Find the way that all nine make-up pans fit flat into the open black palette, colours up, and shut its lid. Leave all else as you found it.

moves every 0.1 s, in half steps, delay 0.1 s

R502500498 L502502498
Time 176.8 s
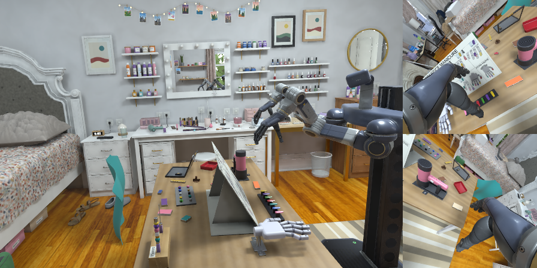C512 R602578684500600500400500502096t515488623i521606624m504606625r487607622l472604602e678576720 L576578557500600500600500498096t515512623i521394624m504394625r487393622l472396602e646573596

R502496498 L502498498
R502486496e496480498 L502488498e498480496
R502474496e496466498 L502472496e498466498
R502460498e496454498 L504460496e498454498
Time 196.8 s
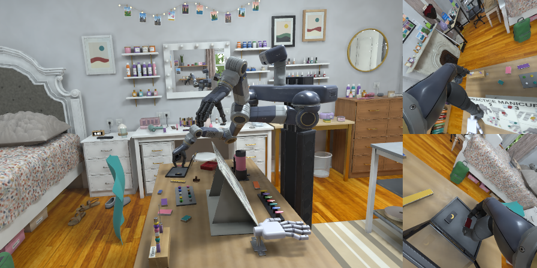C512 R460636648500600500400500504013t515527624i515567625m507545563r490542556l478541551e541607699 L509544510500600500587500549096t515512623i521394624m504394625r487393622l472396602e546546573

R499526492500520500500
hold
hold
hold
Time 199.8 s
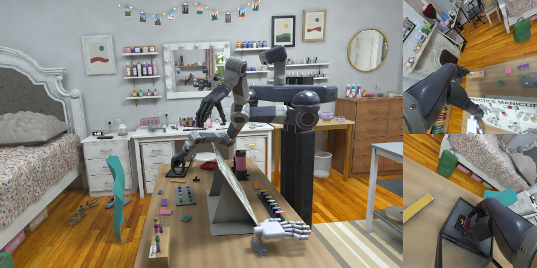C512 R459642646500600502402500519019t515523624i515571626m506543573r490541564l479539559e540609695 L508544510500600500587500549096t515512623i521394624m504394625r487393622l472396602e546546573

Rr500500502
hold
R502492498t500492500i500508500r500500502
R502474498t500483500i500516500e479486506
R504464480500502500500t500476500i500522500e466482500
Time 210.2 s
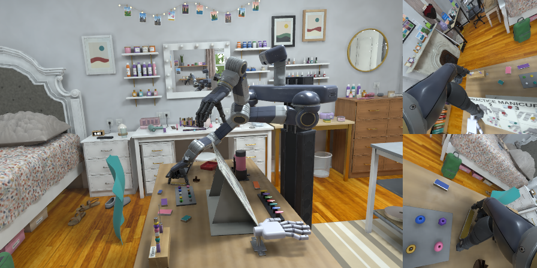C512 R462645604500600500404500529070t515489623i515604624m507544574r490540566l479539559e515604670 L508544510500600500587500549096t515512623i521394624m504394625r487393622l472396602e546546573

hold
Rt500508501i500492501
R502502498i500489501
Rt500507500i500494500
Rt500502500i500499500
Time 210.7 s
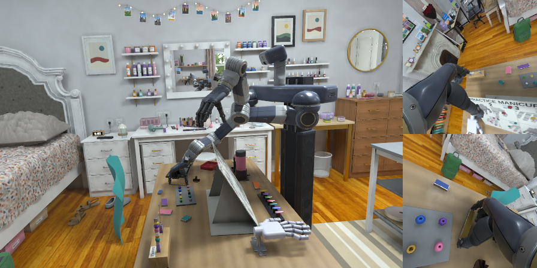C512 R462645604500600500404500529061t515495624i515597625m507544574r490540566l479539559e515604670 L508544510500600500587500549096t515512623i521394624m504394625r487393622l472396602e546546573

Rt500506502i500495502m500500499r500500499l500500499
Rt500510502i500490502m500500497r500500497l501500497
hold
Rm500500497r500500497l501501497
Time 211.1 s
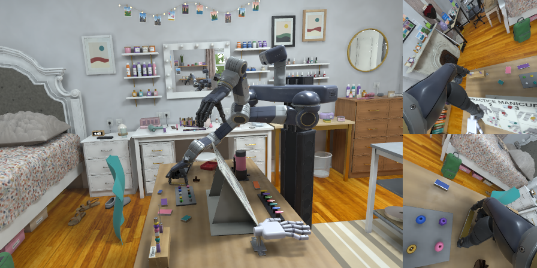C512 R462645604500600500404500529059t515496625i515596626m507544572r490540563l479539557e515604670 L509544510500600500587500549096t515512623i521394624m504394625r487393622l472396602e546546573

Rm500500497r500500497
Rm500500497l500500498
Rm500500497r500501497l500500498
hold
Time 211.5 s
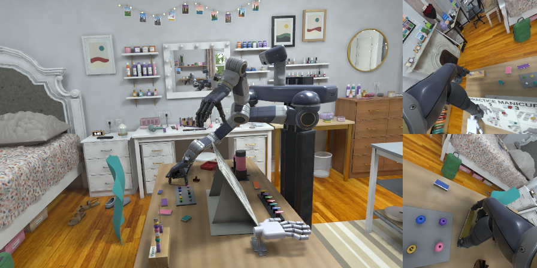C512 R462645604500600500404500529059t515496625i515596626m507544568r490540560l479540554e515604670 L509544510500600500587500549096t515512623i521394624m504394625r487393622l472396602e546546573

Rm500500497r500501497l500501498
R502492502
R502472502m500500497r500501498l500501498e484482502
R496454520500496500500
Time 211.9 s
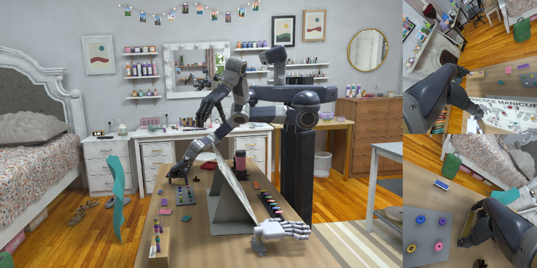C512 R462643604500600500404500529059t515496625i515596626m507544565r490541558l478541552e515603670 L508544510500600500587500549096t515512623i521394624m504394625r487393622l472396602e546546573

R488448549500492500500
R481458580500490500500m500501499r500501499l500501499
R476480604500490500500e533488582
R476502606500490500500e543492582
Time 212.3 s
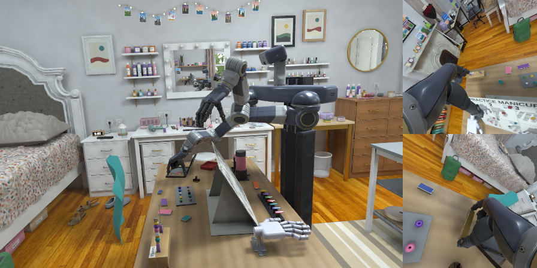C512 R458634617500600500403500523059t515496625i515596626m507545563r490542556l478542551e515600679 L509544510500600500587500549096t515512623i521394624m504394625r487393622l472396602e546546573

R479518594500490500500e547498566
R484528567500492500500
R492532537500494500500
R498526514
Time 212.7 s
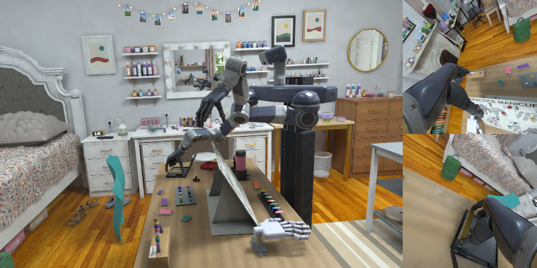C512 R454638635500600500401500516059t515496625i515596626m507545563r490543556l478542551e526600694 L508544510500600500587500549096t515512623i521394624m504394625r487393622l472396602e546546573

R502512504
hold
hold
hold
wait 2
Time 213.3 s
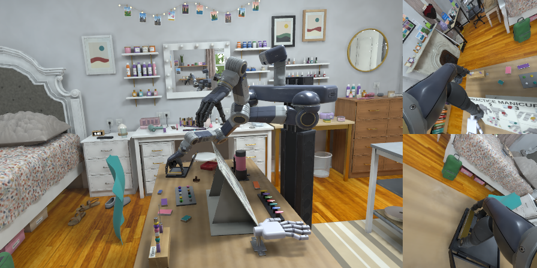C512 R454640636500600500401500515059t515496625i515596626m507545563r490543556l478542551e528602694 L508544510500600500587500549096t515512623i521394624m504394625r487393622l472396602e546546573

hold
R500504498502500500500
R500506496502498502500
R500508498502498502500
R502510500
R502508502
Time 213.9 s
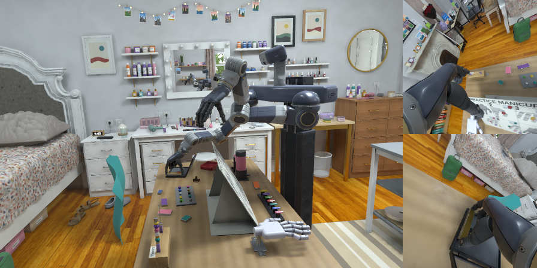C512 R453641636499600501401499515059t515496625i515596626m507545563r490543556l478542551e528602694 L508544510500600500587500549096t515512623i521394624m504394625r487393622l472396602e546546573

R501502506
hold
hold
Rt499509501
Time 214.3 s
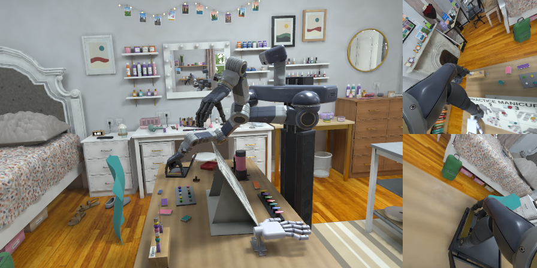C512 R453642637499600501401499515059t516496625i515596626m507545563r490543556l478542551e529602694 L508544510500600500587500549096t515512623i521394624m504394625r487393622l472396602e546546573

hold
Rt499506501i501493501
Rt500502500i500498500
Rt500499500i500501500
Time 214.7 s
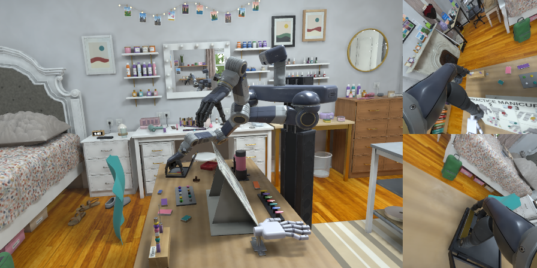C512 R453642637499600501401499515059t515496624i515596626m507545563r490543556l478542551e529602694 L508544510500600500587500549096t515512623i521394624m504394625r487393622l472396602e546546573

Rt500498500i499502500
Rt500498500i500502500
hold
Ri500502500m500499504r500500503l501498503
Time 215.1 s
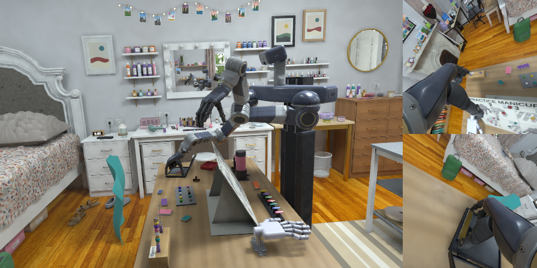C512 R453642637499600501401499515063t515493624i515599625m507545563r490543556l478542551e529602694 L508544510500600500587500549096t515512623i521394624m504394625r487393622l472396602e546546573

Rm500500506r500499504l500499503
Rm500500506r500498507l501498506
Rm499500506l500499503
Rm499499505r500501503
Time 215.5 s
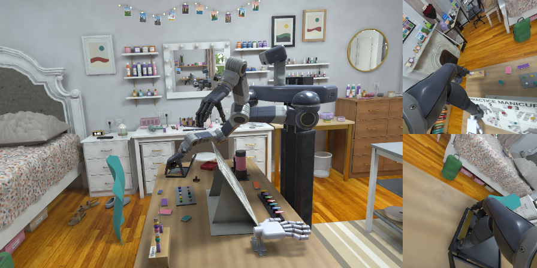C512 R453642637499600501401499515065t515493624i515601625m507545569r490541561l478540554e529602694 L508544510500600500587500549096t515512623i521394624m504394625r487393622l472396602e546546573

Rr500500502l500500502
Rr500500502
Rm500500501r500499502
R502492500l501500502
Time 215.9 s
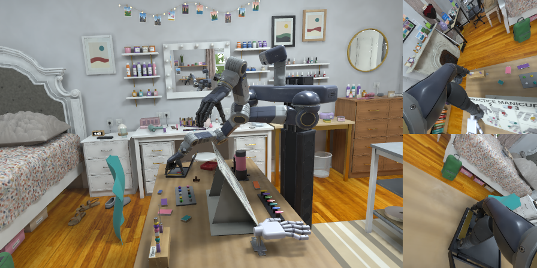C512 R453642637499600501401499515064t515493624i515601625m506544574r490541565l478540558e529602694 L508544510500600500587500549096t515512623i521394624m504394625r487393622l472396602e546546573

R504482500
R506470499
R508466499e483480506
R508468499
